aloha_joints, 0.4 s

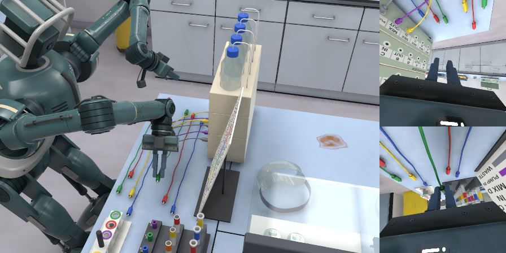R joints 113 2 -124 88 -81 102 -22, 461 -119 80, 9 -69 -71, 99 12 1, 12. L joints 133 44 -117 130 -99 104 -53, 410 268 197, 44 56 -70, -78 62 1, 19. Torso joints 281. Base. Camera 770 -1015 1048, -17 75 -64, 97 23 0
[2.317, 0.761, -2.041, 2.271, -1.727, 1.819, -0.918, 0.17, 1.970, 0.032, -2.162, 1.532, -1.405, 1.772, -0.390, 0.11, 0.281, 0.000, 0.000, 0.000]

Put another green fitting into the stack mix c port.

[2.313, 0.392, -2.033, 2.092, -1.559, 1.741, -0.756, 0.17, 2.138, 0.235, -2.169, 1.729, -1.508, 1.739, -0.596, 0.00, 0.280, 0.000, 0.000, 0.000]
